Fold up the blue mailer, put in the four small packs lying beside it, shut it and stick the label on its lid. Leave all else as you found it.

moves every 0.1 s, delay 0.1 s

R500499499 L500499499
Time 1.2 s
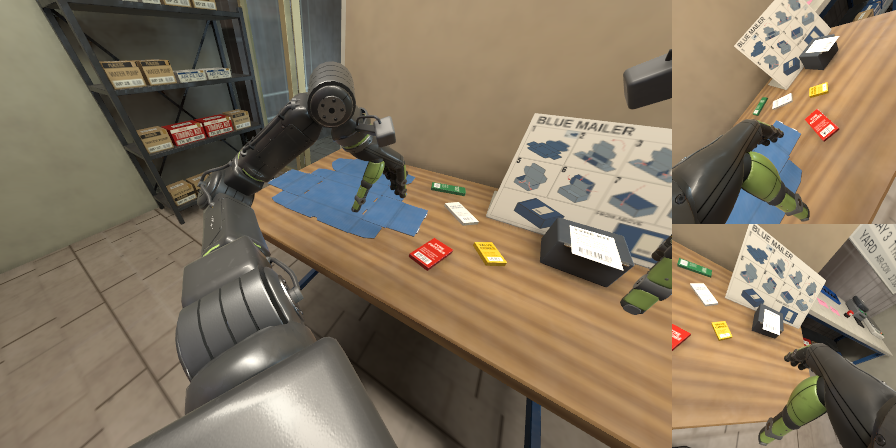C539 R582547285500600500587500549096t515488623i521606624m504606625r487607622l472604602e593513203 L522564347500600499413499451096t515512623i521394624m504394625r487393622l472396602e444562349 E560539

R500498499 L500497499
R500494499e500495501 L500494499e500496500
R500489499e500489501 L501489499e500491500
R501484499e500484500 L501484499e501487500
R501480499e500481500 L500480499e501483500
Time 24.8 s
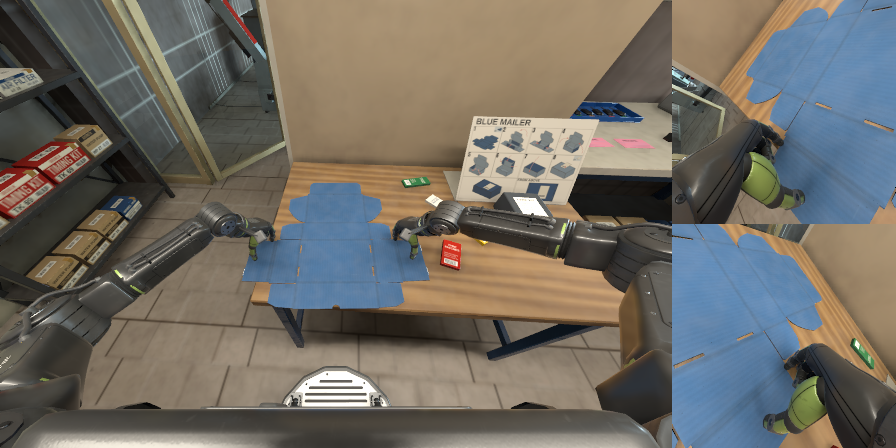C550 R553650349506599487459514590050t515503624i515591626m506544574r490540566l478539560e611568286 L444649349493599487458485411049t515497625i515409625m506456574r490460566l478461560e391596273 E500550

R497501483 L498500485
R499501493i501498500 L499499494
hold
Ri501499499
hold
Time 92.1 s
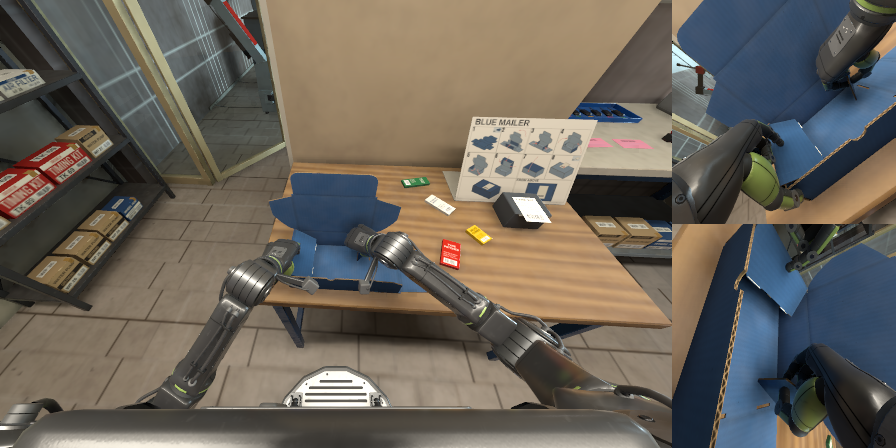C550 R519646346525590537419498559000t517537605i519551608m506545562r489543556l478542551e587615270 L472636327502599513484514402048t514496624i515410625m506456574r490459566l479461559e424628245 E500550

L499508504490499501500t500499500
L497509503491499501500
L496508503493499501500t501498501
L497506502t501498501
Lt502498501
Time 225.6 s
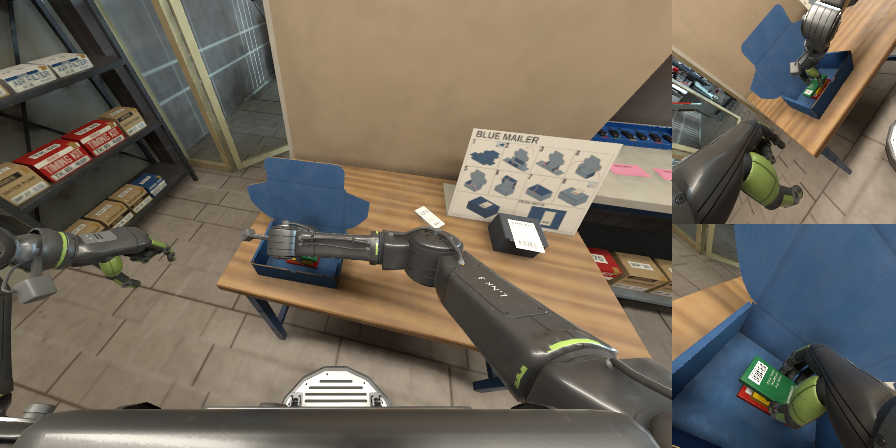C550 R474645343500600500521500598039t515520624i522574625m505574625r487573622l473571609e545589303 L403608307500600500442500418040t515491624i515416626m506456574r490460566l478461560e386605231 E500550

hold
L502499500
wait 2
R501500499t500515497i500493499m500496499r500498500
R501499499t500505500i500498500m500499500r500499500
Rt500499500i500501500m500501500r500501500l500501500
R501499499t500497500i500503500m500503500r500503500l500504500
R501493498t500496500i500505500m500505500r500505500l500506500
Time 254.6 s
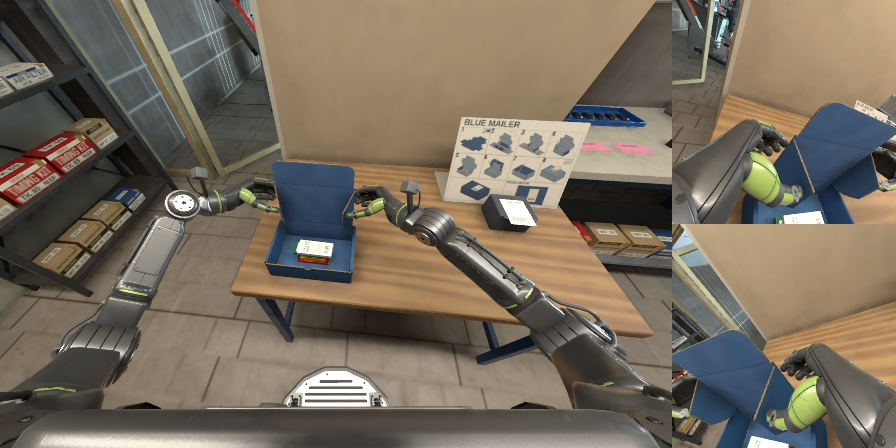C550 R511608357411542519522501598059t515510625i521583626m504584625r487584621l473586609e600606270 L461608362590542495496498400059t515490625i521417625m504416625r488416622l472414609e400608268 E500550

hold
hold
Re490511496
Re480521491
R499500499e474525489 Lt501500499
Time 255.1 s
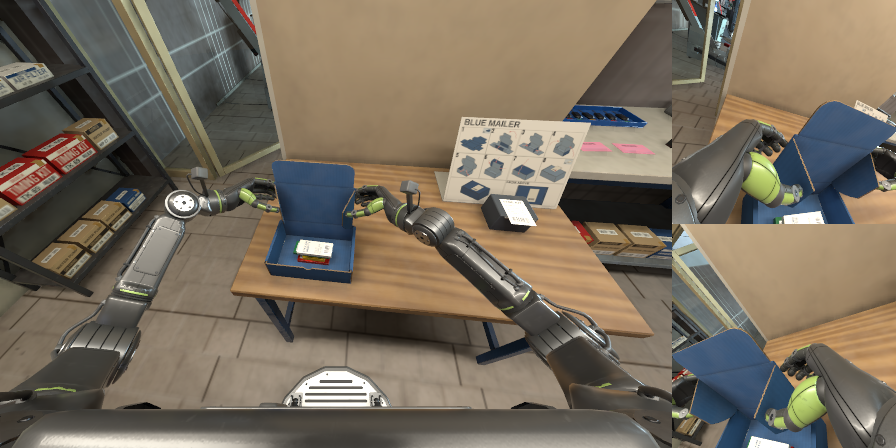C550 R511608357411542519522501598059t516510625i521583626m504584625r487584621l473586609e596610268 L461608362590542495496498400059t515490625i521417625m504416625r488416622l472414609e400608268 E500550

R499499499e471524489
Re468524489
R499499499500500500500t501501499e465522490
Re461520490 Lt501499500
Rt500501499e459517491
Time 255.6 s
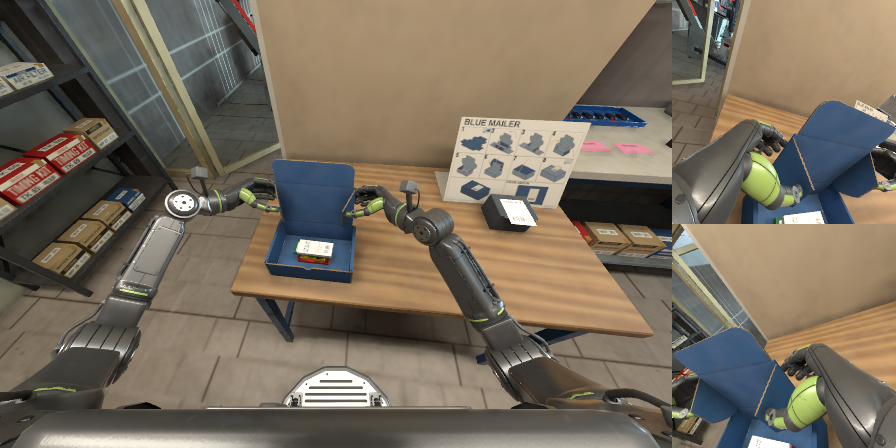C550 R511608357411542519522501598058t516511624i521583626m504584625r487584621l473586609e579622262 L461608363590542495496498400059t516490624i521417625m504416625r488416622l472414609e400608268 E500550

Re470511494
Lt500500501
Rt500500501
hold
Rt500500501
Rt500503500i500498500m500498500r500498500l500498500 Lt500498500i500502500m500503500r500502500l500502500
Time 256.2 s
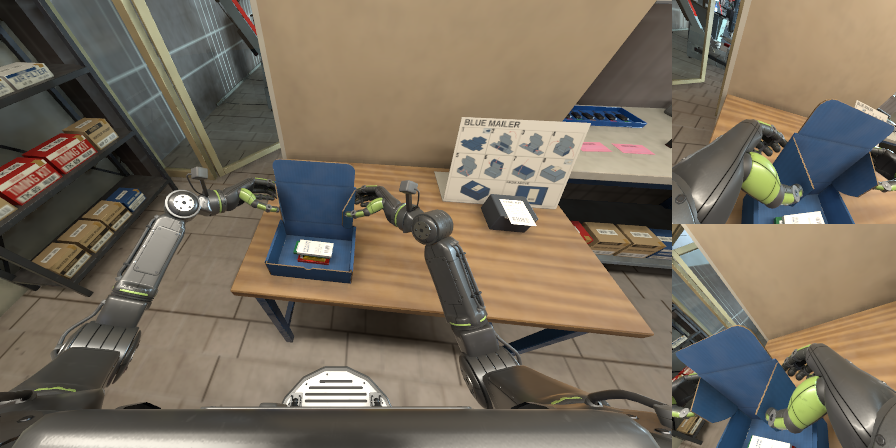C550 R511609357411542519522502598058t515510624i521583626m504584625r487584621l473586609e572625260 L461608363590542495496498400058t516490625i521417625m504416625r488416622l472414609e400608268 E500550

R497499498501499500500t500505500i500495500m500495500r500495500l500496500 L503499498501501500500t500495500i500505500m500505500r500505500l500505500
R493500497r500495500l500496500 L506499497502502500500m500505500
R492500498501499500500t500505500i500495500m500495500r500495500l500496500 L508499498i500505500m500505500r500505500l500504500
R493500499t500504500i500495500m500495500r500495500l500496500 L508499499t499496500i500505500m500505500r500505500l500504500
R493499501t500504500i500495500m500495500r500495500l500496500 L508499500t499496500i500505500m500505500r500505500l500504500
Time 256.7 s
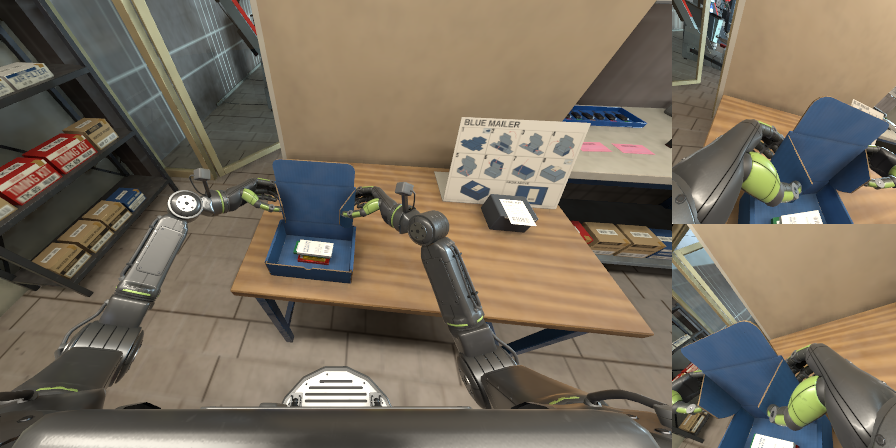C550 R508609357411542518520500598047t515516624i521577626m504578625r487578621l473580609e571625260 L463608362590542494494500400048t515486625i521422625m504423626r488422622l472419609e401609268 E500550

R493499502t500504500i500498500m500495500r500495500l500496500e498498505 L509499500t500496500i500505500m500505500r500505500l500504500
R494499502t500499500i501500500m500495500r500495500l500496500e503497506 L508499500t500496500i500505500m500505500r500505500l500504500
R495499501m500495500r500501500l500496500e505497506 L507499500t500501500i500505500m500506500r500505500l500504500
R496499500t501507499i500495499m500499500r500499500l500495500 L506499500t500501500i500505500m500501500r500505500l500505500
R496499500r500499500l500496500 L506498499i500505500r500505500l500505500
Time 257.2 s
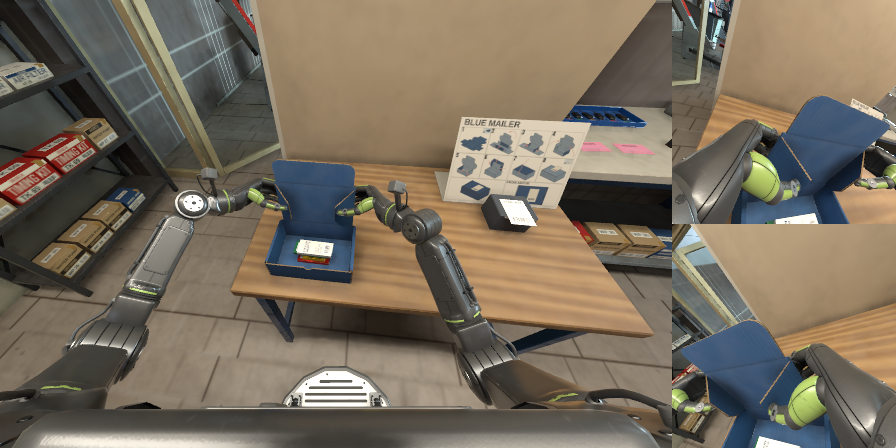C550 R505609358411542518520500598040t514517624i521574625m504571625r487574622l473573609e571624263 L466608363590542494494500400038t514484625i521431626m504430626r488430622l472427609e402609269 E500550

R496499501t501509499r500499500l500497500 L505499499i500505500r500505500l500505500
R498499501t501507499i500496499m500499499r500499500l500499500 L505499499t502488499i500505499m500504499r500502500l500506500
R499498501t501506500i500496500m500498500r500499500 L504499499t503472494i499511497m500509498r500503499
R499498500t501506499m500498500 L504499499t504460486i499517493m500512496r500505498
R499499500t501506499i500496500m500497500 Lt503468488i499518493r500505498l501504499
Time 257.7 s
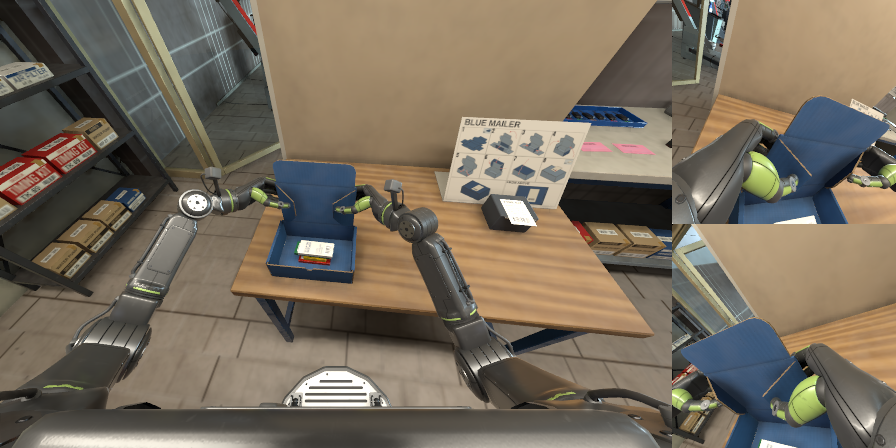C550 R503609359411542518520500598029t515526624i521568625m504570625r487571621l472571609e570624264 L468608363590542495494500400012t516464621i521438624m504437624r488435621l472434609e403609269 E500550

R500499500t501508498i500495499m500496499r500499500 L502499500t502479491i499522491m500510497
Rt501508498i500494499 Lt501490497i500518494m500507499r500501500
R501499500t501509499i500494499m500497500r500499500 Lt500495499i500516495
Rt501508499i500494499m500497500r500498500l500499500 L502499499t500492498i501516495
R501498499t501509498i500494499m500497500 L502498499t500489496i499515494m500505498r500501500
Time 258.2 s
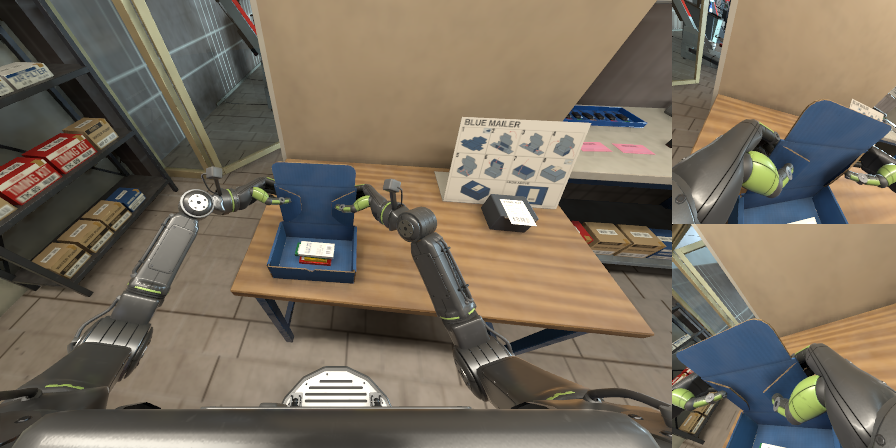C550 R503609360411542518520500598017t515532623i521563624m504566625r487570621l472571609e570624264 L468608363590542495494500400003t516461621i520444624m504443623r488438620l473437608e403609270 E500550

Rt501510497i500493498m500496499 Lt500487495
R501499499t501510497i500493498m500496499r500498500l500499500 Lt501485493
R500500495505500501500i500492498 L501500495504500499500t500489496i499512495m501503499
R499500489511499502500t500507498i499492498m500497499r500498500l500499500 L499501489510500496500t500487495i499515494m501507498
R498502482517499503500t500507498i499492498r500498499l500499500 L498503483516501493500t500486495
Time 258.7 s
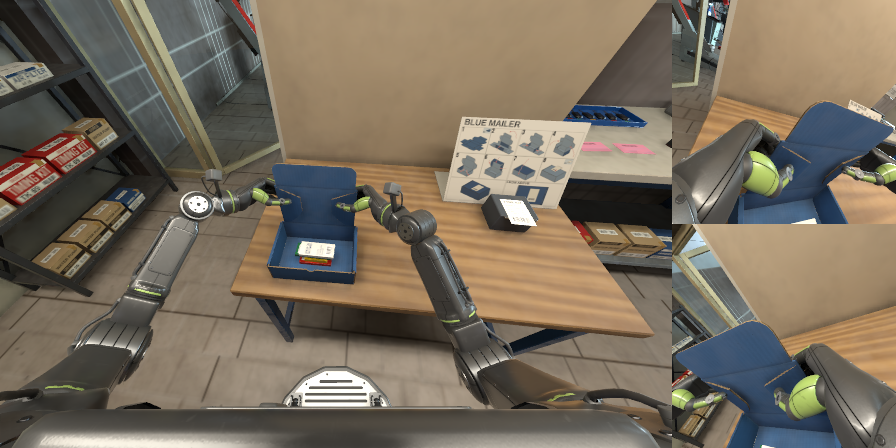C550 R503609358411540520520496598007t516539621i521560624m504562624r487567621l472570609e570624262 L468608362591541496494504400003t516462621i520444624m504443623r488439620l473437608e403610269 E500550

R497504478521499503500t500509497i499491497m500496499r500498499 L498505479520501492500t500482493i500518493m500508497r500501500
R497507477524498504500t501511497i500490497r500498500l500498500 L498509478522502491500t501478490i500519491m500508496
R496509478526497504500t501512496i500489497m500496500r500499500 L499512478523503491500t501476489i498520490m500508496r500502500
R498512480526497504500t501513495i500488496r500499500 L500514479523504491500t500476489i496519490m500508496
R499514482525497504500t501515494i500486495m501495499r500498500l500498500 L500517480523504491500t500475489i497522490m500510496
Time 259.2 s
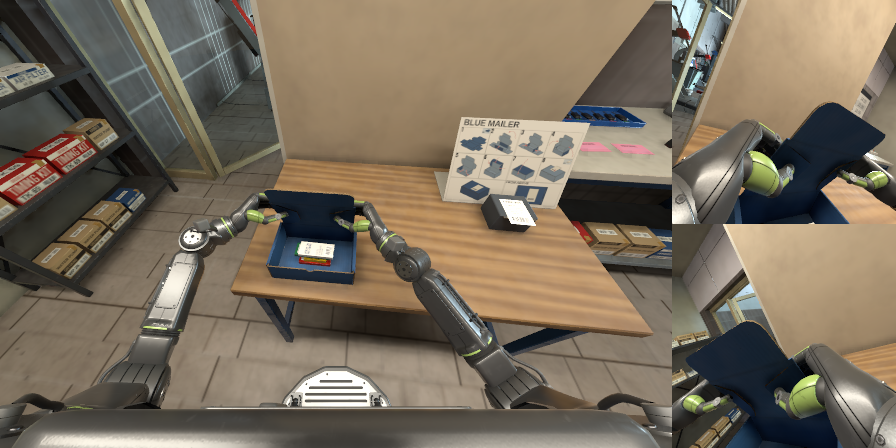C550 R501612348408522532518452586005t515539622i521559624m504559624r488565621l472568609e587622253 L466611352597523506495547412002t517461621i523445625m504445623r488441620l473437608e416624254 E500550

R499514485521497503500t501516493m501495498 L501516483520504492500r500502500
R499512489517496501500t501518493i499485495m500494498l500498499 L501515487516503494500
R499507494511497501500t501519492i498485494m500494498r500498500l500498499 L502511493510502496500t499476489i497522489m502511495
R500503498t501520492i499484494r500498499
Rt501522490i499483493m500493497r500497499 L503504499i497522488m501512494r500502500
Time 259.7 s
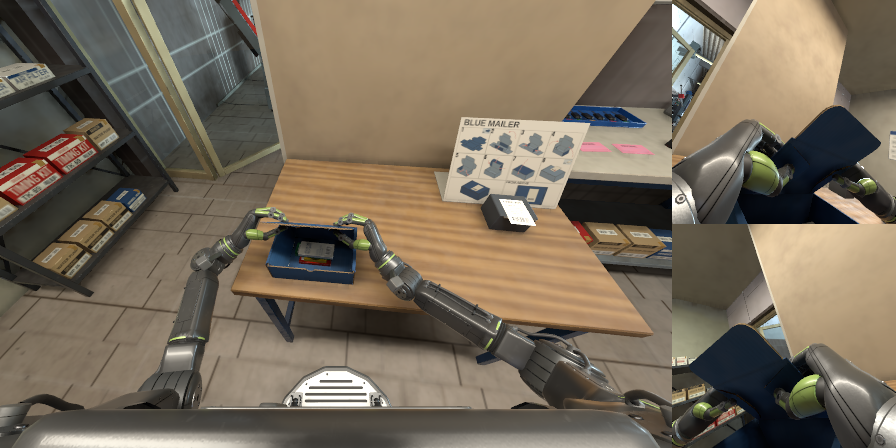C550 R501616342406510532517432571004t516539622i520558625m504559624r488562621l472565609e595615260 L465615346599510508498568427002t516461622i521445625m505445624r488442620l473437608e426627253 E500550

Rt502523489i500482492m500492497 L503504500500501500500
Rt502524489i499481492
hold
Rt501526487m501491496r500499500l501499500 L503503500t498476489r500502499
R499497503496499499500t501528486i495481491 L503501502495499502500
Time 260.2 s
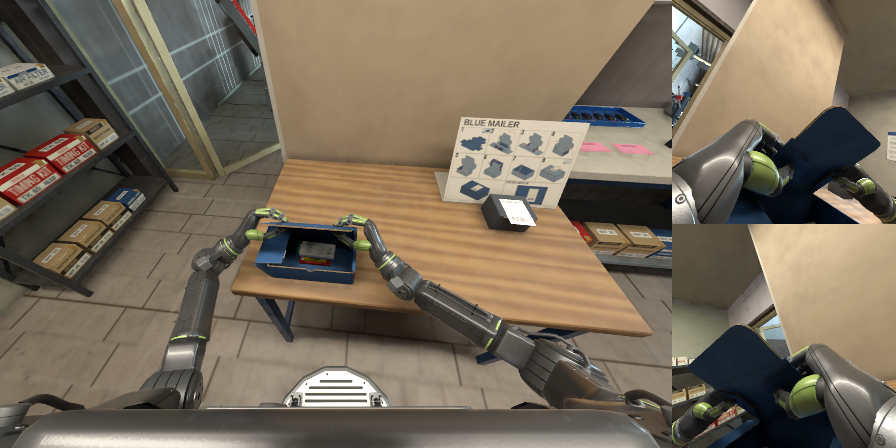C550 R501617342406510532517432572004t516539623i525557625m504558624r488560620l472564609e595615260 L465615346599510507498569428001t516462622i522445625m504445623r488443620l473437608e426627253 E500550

R499493506490499499500t501529486r500499500 L503498505489496504500
R499490510485500498500t502529485i497479490r500498500 L503495508485495505500
R499490513482502497500 L502493511483496506500
R498488515480503497500 L502493514481497506500
R498487515479502497500t504529485i496481491m500490495r501497499e449531479 L502493516479497507500
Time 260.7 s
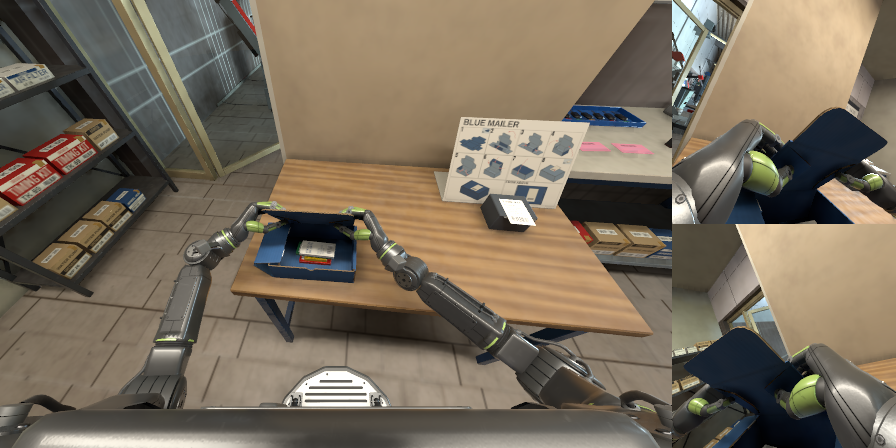C550 R501613347407521530516451585003t515539623i525556625m504558624r487560621l473564609e593617257 L466612350597521509497550414002t515462622i522446625m503445624r487443621l473437608e419626251 E500550

R499488516479502497500e448523493 L502493517479497507500t498476489i498521489m501513493r501503499
R499490518479502496500 L503494518479497507500
R500492518479502496500 L503496517480498508500
R501494517481502496500 L503499516482499507500
R500496511488501497500 L502501510488499505500m504514492r500504498
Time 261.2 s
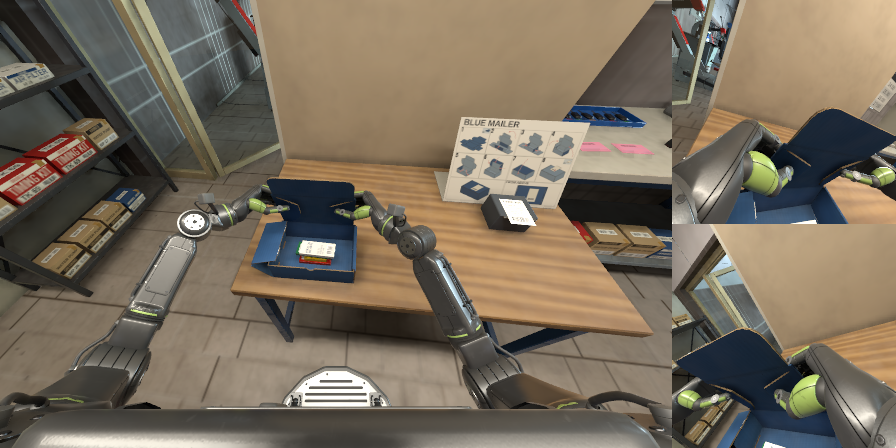C550 R503609356409537521517486598003t514538623i526555624m504558624r488560621l473564609e572626257 L467608359593537502496515401002t514462622i520447624m501445624r488443621l473437608e404615261 E500550

R499497504 L500502504
Rt505530485i494481491r500495498
L500503498499499501500i499519490m496511494
hold
hold
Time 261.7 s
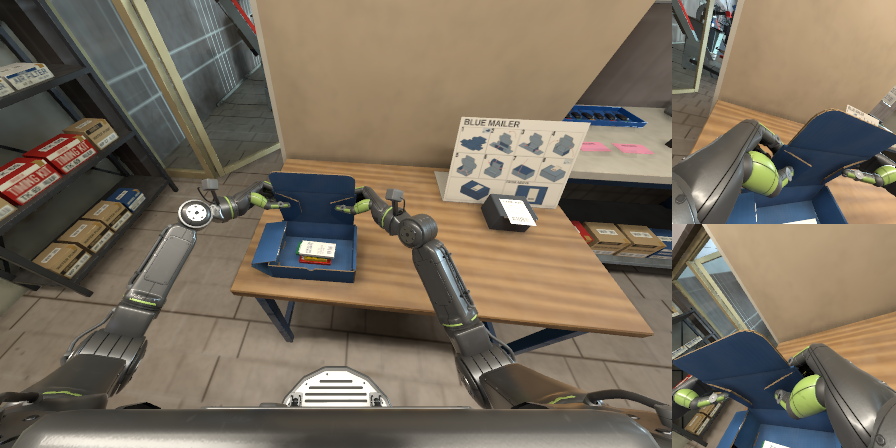C550 R503609358410539518517493598004t513538623i521556624m503558625r488561621l473564609e570625261 L468608361592539500497507400002t514463622i522448624m505445624r487443620l473437608e402611265 E500550

Rt508530485i499482491m501489494 Lt500477490i498516492
Lt500489496i498507497m501505497r500502499
Lt500501500i501500500m501500500r500499500
Lt500502500i503498500m501497500r500497500l500497500
Lt500504500i501496500m501496500r500495500l500495500
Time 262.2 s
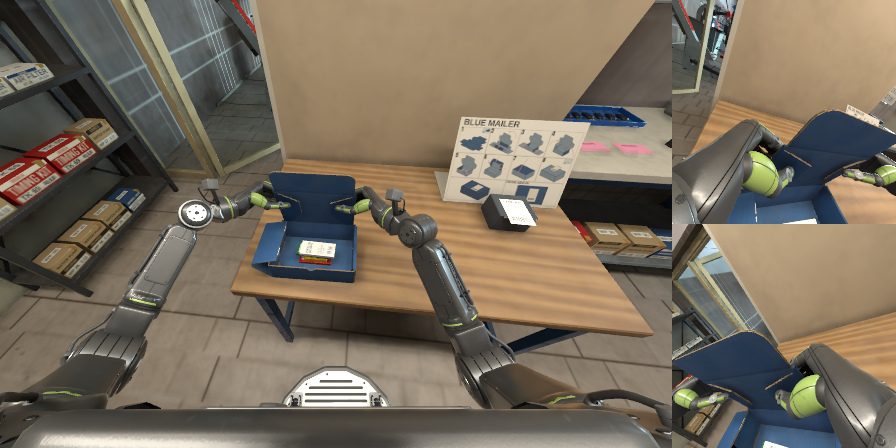C550 R503609358410539518517492598004t513538623i519556624m503558624r488560621l473564609e570625261 L468609361592540500497507400006t514465623i522446625m505444624r487441621l473437608e402611265 E500550

Lt500514501i501483500m500490500r500491500l500488501
Lt501529501i500473500m500474501r500479501l498477501
Lt502542499i499465501m499463501r500471502l498471497
R500500499499501500500 Lt503542496i499472500m499471501l500480496
R500500499 Lm499484500r500482500
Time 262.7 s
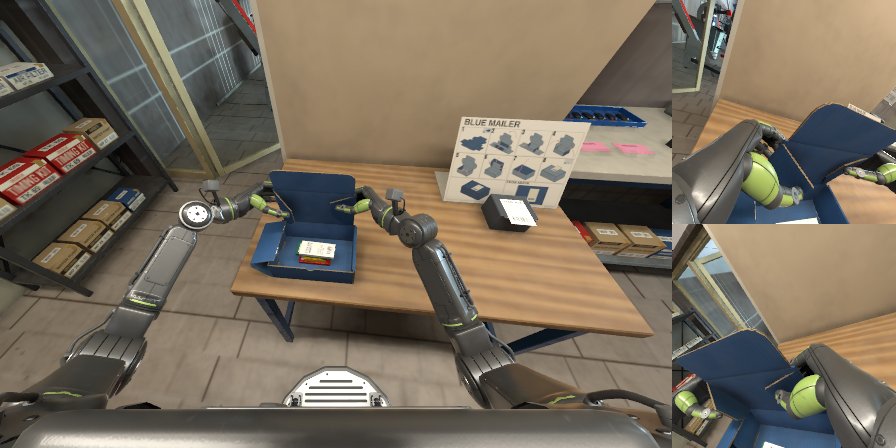C550 R503608357410539519517493598004t513538623i519556624m503558624r488560621l473564609e570625261 L468609361592540500497507400084t515507623i521409626m505408625r487412623l471406607e402611265 E500550

Lt500502500l501497499
Lt499490503r500494499
Rt509529485i501482492 Lt499487504l500499500
L498499499t499489503
L496499498t499491502
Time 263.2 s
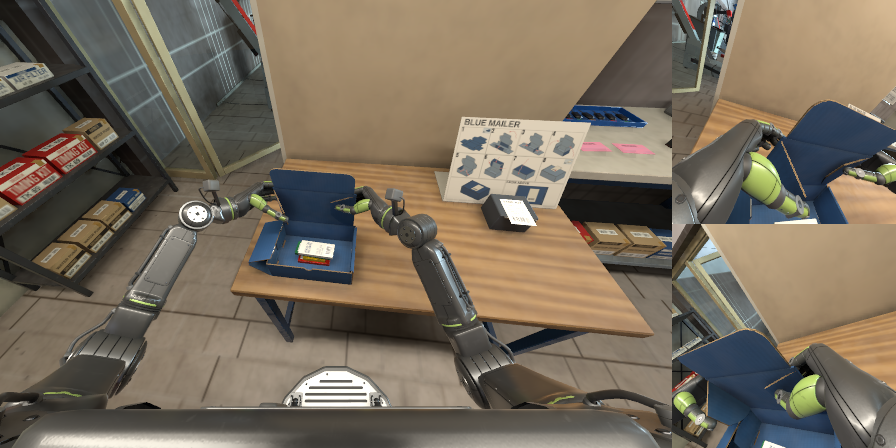C550 R503609358410539519517493598004t515538623i523556624m503558624r488559621l473564609e570625261 L467609361592540500497507400090t516508624i521403625m504403625r487402622l472403606e402611265 E500550

Rt507529486 L492499496
Rt505522491i496486494m501492496r500498499 L488498496
Rt505519492i496487494 L481499496t498497500
Rt505520492 L475499496
Rt506523490i499485494 L472499498
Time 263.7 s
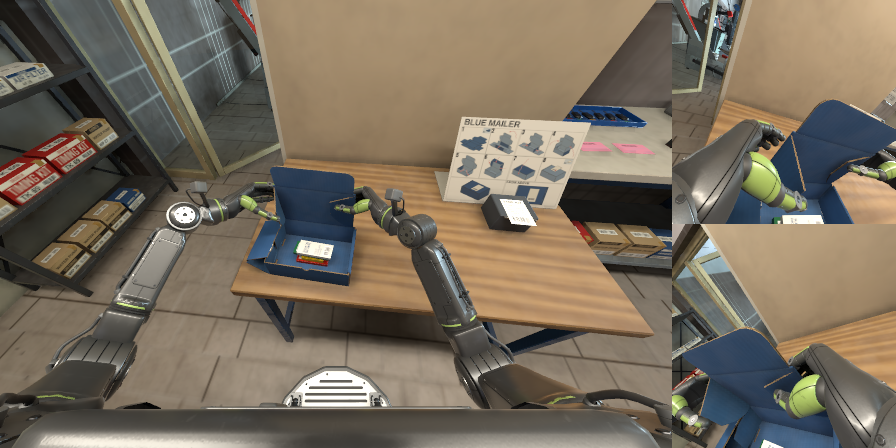C550 R503609357410539519518493598004t515538623i521556624m504557624r488559620l473564609e570625261 L459609359592540500497507400085t515503625i521403625m504403625r487402622l472403606e398610262 E500550

Rt506527488i499484493m501491496r500498499 L470499500t499499500
Rt507530485i499482492m501490495r500497499 L470499501t500501500
L472498500t501502500
Rt506531485i496480491m500489495 L478499497508505504500
Rt503524490i492484493m499492496r500498500 L486500495519513508500
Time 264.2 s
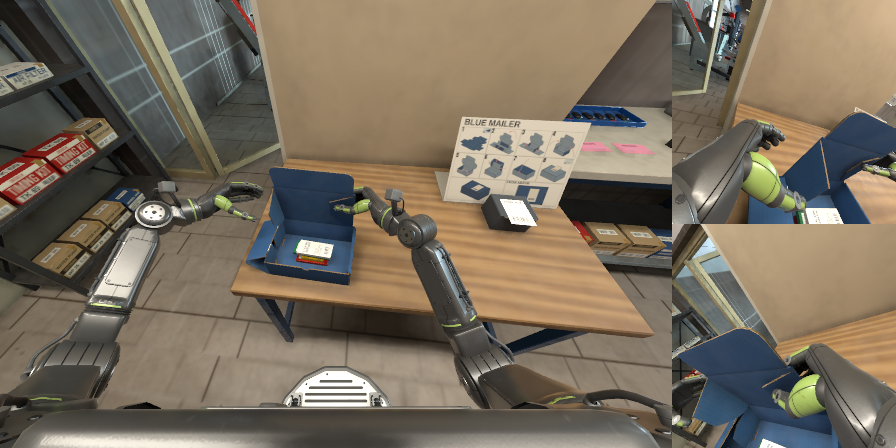C550 R503609357410540519518494598003t518537624i528554624m505557624r488558620l473564609e570625261 L443609359591542499494512401086t514504625i521403625m504403625r487402622l472403606e395608261 E500550

Rt502522491 L492500494525517510500
Rt504523490i495485493 L493500494527518510500
Rt506528488m501491496r501497499 L493501492529519510500
Rt507531485i499483492m501490495r501496498 L494501491530520511500
Rt507533483i497481490m501489494 L496503490529520511500
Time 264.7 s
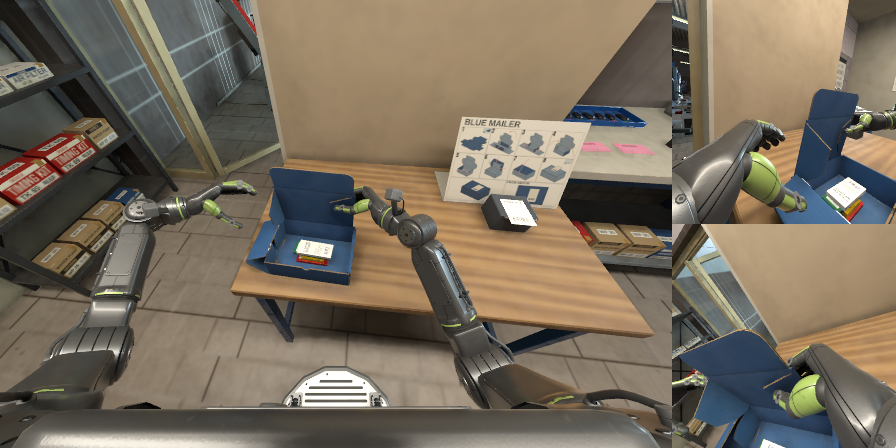C550 R503609357410540519518493598004t516537624i524555625m505557624r488558620l473564609e570625261 L438611356581558496458554427086t515504625i521403625m504403625r487402622l472403606e399607268 E500550

Rt506532484 L498504489528519511500
Rt504525489i494484492m500492496r500498499 L502506488527518510500
Rt505525489i497485493 L505507486526517510500
Rt506529486i498483492m500491495 L508509484526517510500
Rt505527488i497484493m500492496 L511511483526517510500
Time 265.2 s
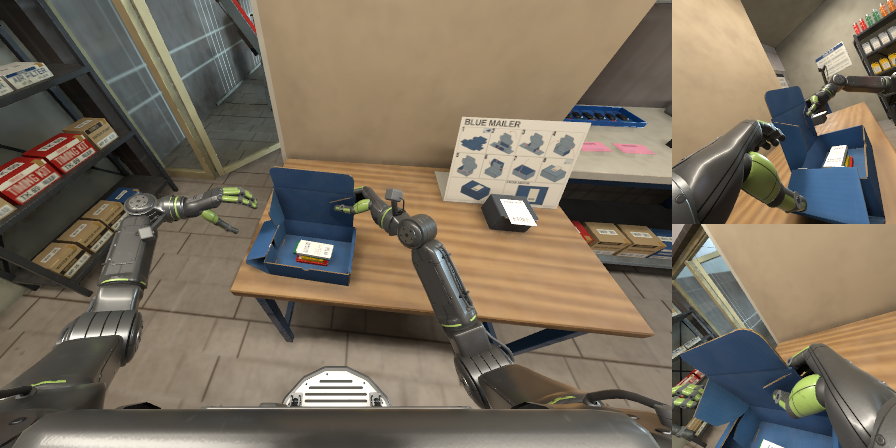C550 R503609357410539519517493598004t515537624i522555624m505556624r488558620l473564609e570625261 L438616349570572506431569479086t515504625i521403625m504403625r487402622l472403606e401606272 E500550

Rt506529486i497483492m500491495 L512513482526518510500e500501497
Rt504526489m500492496 L512513481526518510500
Rt505524490i497485493 L509508487519513507500
Rt506527487i502486494m501491495 L505503494508506503500
Rt507531485i503485494m501490495
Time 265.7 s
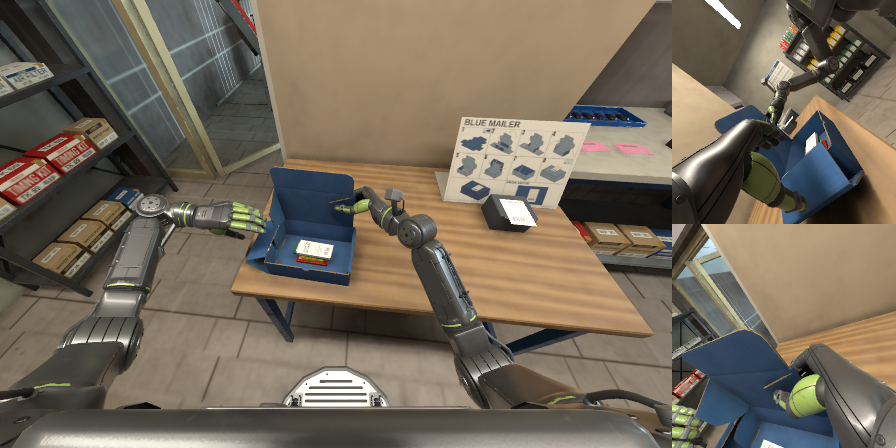C550 R503609357410539519517493598004t515537624i519555624m504556624r488558620l473564609e570625261 L443622343563576518422559522086t515504625i521403625m504403625r487402622l472403606e401607270 E500550

Rt506533483i501482492m500489494
hold
Ri497479490
Rt503530486m501490495 L501498498
Rt502525490i494484492m501491496r500499500 L501497498
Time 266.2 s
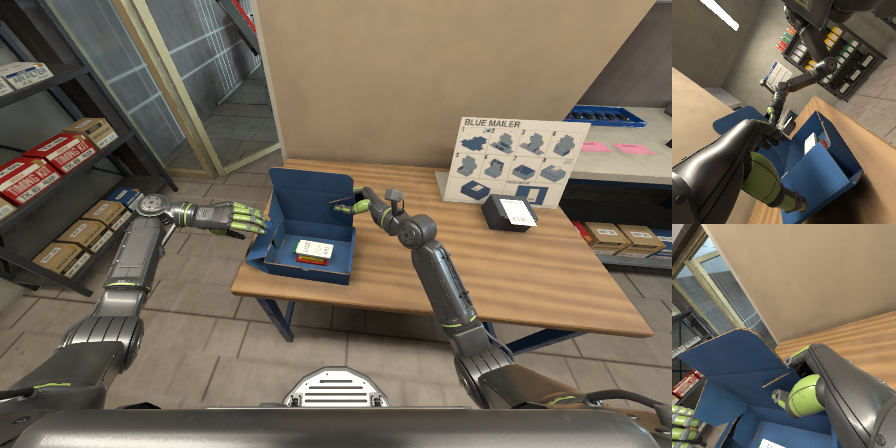C550 R503609357410540519518493598003t517537624i523555625m503556624r488558620l473564609e570625260 L443622343563576517423559522086t515504625i521403625m504403625r487402622l472403606e401607270 E500550

Rt505528487i499484493m501490495r500498499 L501498498
Rt505530486i499483492m501490495
Rt504524490i496485494m501492496r500499500
Rt504526488m501491495 L501498499
Rt505529487i500484493m501490495r501498500
Lt500501500i498498501m499509499r500503500
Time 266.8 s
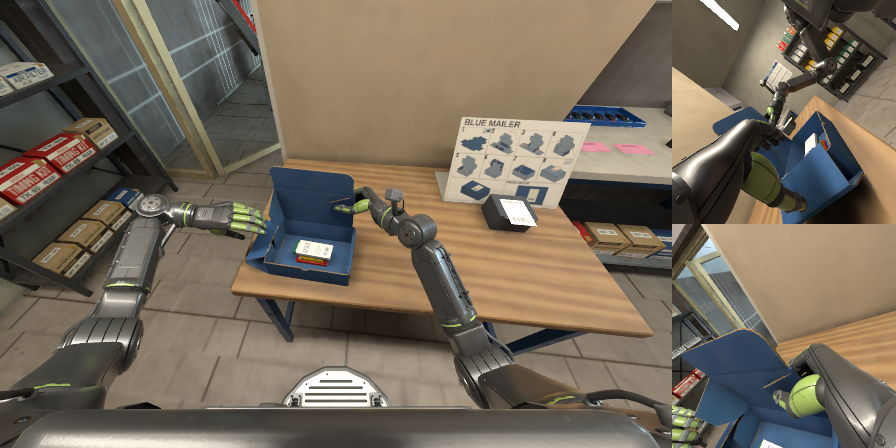C550 R503609357410539519517493598004t515537624i520555625m504556624r488558620l473564609e570625261 L443621343563576517423559522086t515504625i521403625m504403625r487402622l472403606e401607270 E500550

Lt500504499i496495500m500528490r500521496l501511503
Lt500507499i495493499m501547470r501547479l505540499
Lt501507498i496494498m502542456r502551456l507557476
Lm502524464r503534454l505544452
Ll501517458
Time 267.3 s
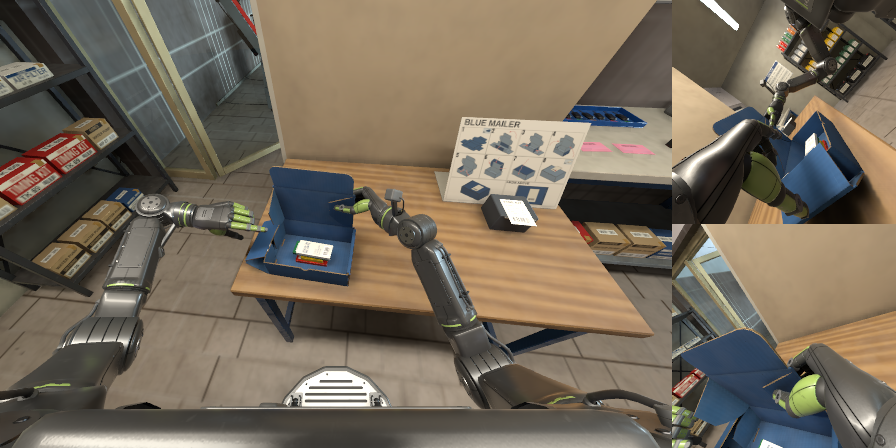C550 R503609357410540519518493598004t516537624i521555625m505556624r488557620l473564609e570625261 L443621343563576517423559522071t515511623i516396624m506455584r489458582l479461585e401607270 E500550

Lt500501500m500502493l500499478
Lm500500495l500499493
Lm500500496r500500495l501500496
Rt504531485i498482491r500497499
Rt505534483i498480491m500489495 Lr500500498
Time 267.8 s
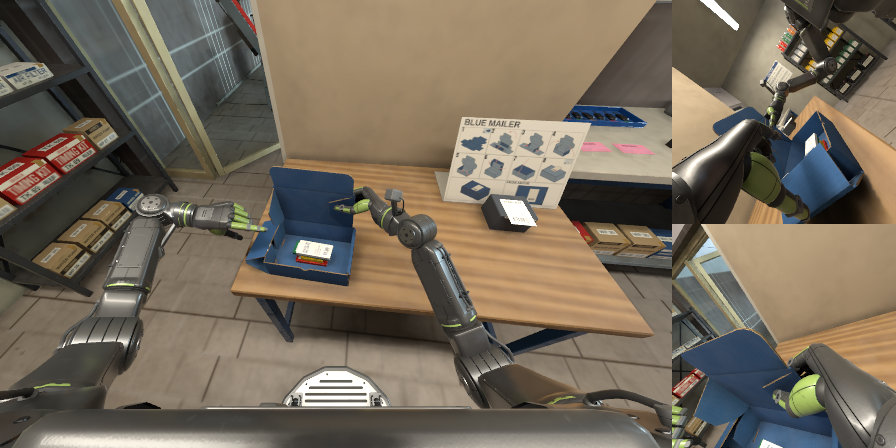C550 R503609357410540519518493598004t516537624i523555625m505556624r488557620l473564609e570625261 L443621343563576517422559522071t515512623i516396624m506456575r490460567l479461560e401607270 E500550

Rt504532484i497481490m500490495 Lr500500499
Rt502525489i494484492m500493496r500498499
Rt503525489i497485493m500492496
Rt504529486i499484492m501491495
Rt502525490i495485493m500492496r500499499
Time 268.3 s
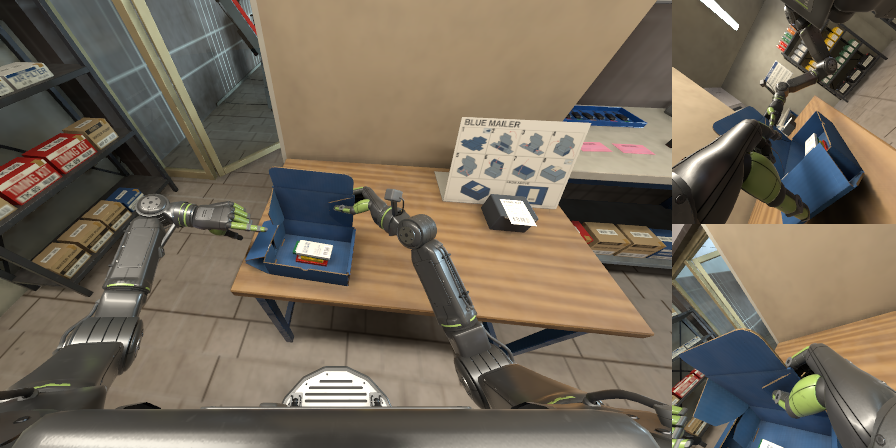C550 R503609357410540519518493598004t516536624i521555625m504556624r488557620l473564609e570625261 L443621343563576517422559522071t515512623i516396624m506456574r490460567l479461560e401607270 E500550

Rt504528488r500498499
Rt505531485i499483492m500490495
Rt506534482i501482491m501489494
hold
Rt506534483i502483492
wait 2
